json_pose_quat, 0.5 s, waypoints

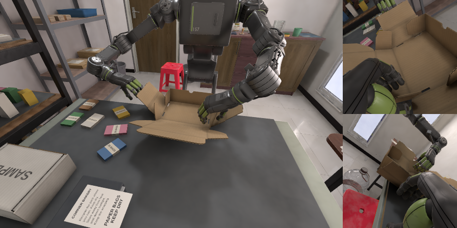R 457 -286 58, 4 40 -91, 5 91 40, 56, tips 15 11 124, 21 82 125, 4 82 125, -13 83 122, -28 85 109. L 565 72 71, -21 -1 -98, 5 100 -2, 32, tips 15 -23 124, 21 -71 125, 4 -70 125, -13 -70 122, -28 -73 109. Base. Camera 1048 18 437, -78 -17 -61, -21 98 -1
{"right": {"position": [0.457, -0.286, 0.058], "rotation": [0.015, 0.029, 0.978, 0.206], "gripper": 0.056, "thumb": [0.015, 0.011, 0.124], "index": [0.021, 0.082, 0.125], "middle": [0.004, 0.082, 0.125], "ring": [-0.013, 0.083, 0.122], "little": [-0.028, 0.085, 0.109]}, "left": {"position": [0.565, 0.072, 0.071], "rotation": [0.104, -0.026, -0.994, 0.006], "gripper": 0.032, "thumb": [0.015, -0.023, 0.124], "index": [0.021, -0.071, 0.125], "middle": [0.004, -0.070, 0.125], "ring": [-0.013, -0.070, 0.122], "little": [-0.028, -0.073, 0.109]}, "base": [0.000, 0.000, 0.000]}

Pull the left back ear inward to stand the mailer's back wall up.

{"right": {"index": [0.021, 0.082, 0.126]}, "left": {"gripper": 0.017, "thumb": [0.015, -0.030, 0.124], "index": [0.021, -0.063, 0.125], "middle": [0.004, -0.060, 0.125], "ring": [-0.013, -0.060, 0.122], "little": [-0.027, -0.063, 0.109]}}
